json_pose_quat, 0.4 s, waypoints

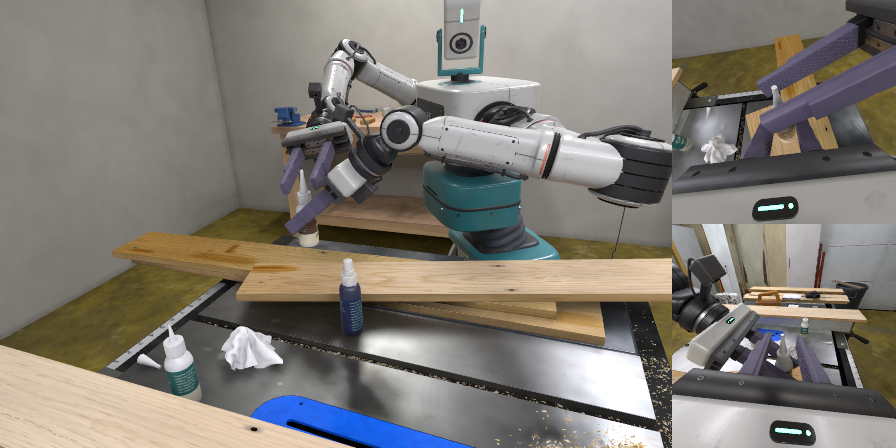R 480 326 216, 31 90 -30, 91 -37 -17, 45. L 489 315 141, 66 -38 -64, -50 -87 0, 35. Camera 491 1056 424, -8 -93 -37, -99 12 -8
{"right": {"position": [0.480, 0.326, 0.216], "rotation": [0.383, -0.697, -0.408, -0.449], "gripper": 0.045}, "left": {"position": [0.489, 0.315, 0.141], "rotation": [0.109, 0.876, -0.235, 0.407], "gripper": 0.035}}

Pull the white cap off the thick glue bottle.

{"right": {"gripper": 0.005}, "left": {"gripper": 0.000}}
